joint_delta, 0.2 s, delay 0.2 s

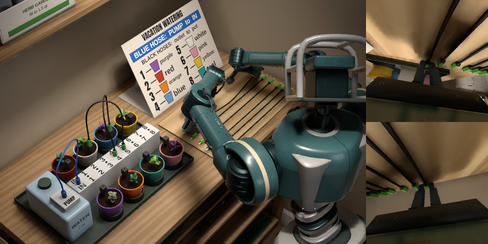R joints 85 12 -108 45 -121 86 -68, 654 -273 34, 22 -64 -74, 95 32 0, 14. L joints 89 -5 -120 46 -86 107 -24, 519 122 35, -21 63 -75, -95 -31 0, 14. Torso joints 374. Base. Camera -752 891 1488, 62 -37 -69, -50 -86 1

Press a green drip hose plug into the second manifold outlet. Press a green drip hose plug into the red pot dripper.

R547536556583569570530486 L604626576674543475541486 B500500500
